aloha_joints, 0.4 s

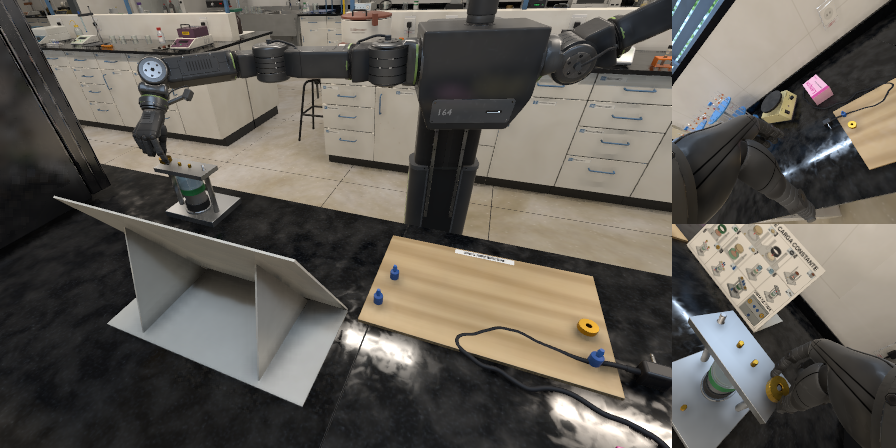R joints 89 103 -89 45 123 -72 -62, 256 -767 1060, 1 1 -100, 100 -2 1, 8, tips -1 24 105, 25 51 105, 6 38 59, -8 34 54, -18 33 48. L joints -6 117 29 121 99 -66 46, 443 290 1239, 0 0 -100, -100 0 0, 81, tips 13 10 103, 18 -89 104, 3 -90 105, -11 -90 102, -24 -88 86. Torso joints 772. Base. Camera 993 -233 1424, -79 -11 -60, -11 99 -5
[-0.101, 2.050, 0.511, 2.119, 1.732, -1.148, 0.803, 1.00, 0.013, 0.010, 0.103, 0.018, -0.089, 0.104, 0.003, -0.090, 0.105, -0.011, -0.090, 0.102, -0.024, -0.088, 0.086, 1.560, 1.802, -1.548, 0.784, 2.140, -1.252, -1.087, 0.10, -0.001, 0.024, 0.105, 0.025, 0.051, 0.105, 0.006, 0.038, 0.059, -0.008, 0.034, 0.054, -0.018, 0.033, 0.048, 0.772, 0.000, 0.000, 0.000]

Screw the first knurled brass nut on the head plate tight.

[-0.101, 2.050, 0.511, 2.120, 1.732, -1.149, 0.803, 1.00, 0.013, 0.010, 0.103, 0.018, -0.089, 0.104, 0.003, -0.090, 0.105, -0.011, -0.090, 0.102, -0.024, -0.088, 0.086, 1.560, 1.803, -1.548, 0.785, 2.139, -1.251, -1.086, 0.00, 0.012, 0.030, 0.104, 0.019, 0.044, 0.102, 0.006, 0.038, 0.058, -0.008, 0.034, 0.054, -0.018, 0.033, 0.048, 0.772, 0.000, 0.000, 0.000]
